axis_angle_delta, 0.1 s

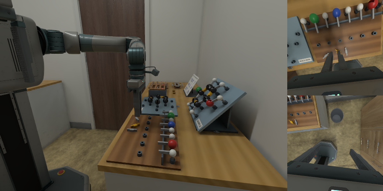R 453 -172 288, 0 0 -100, 0 -100 0, 128. L 555 251 68, -1 1 -100, 20 -98 -1, 19. Base. Camera 834 -285 337, -40 87 -29, 91 42 -2

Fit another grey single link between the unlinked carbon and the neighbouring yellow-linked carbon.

right position: 0.0 0.0 0.0; rotation: 0.54 0.84 -0.03 0.1
left position: -0.1 -4.9 -2.4; rotation: 0.00 0.01 1.00 4.5
base: 0.0 0.0 0.0
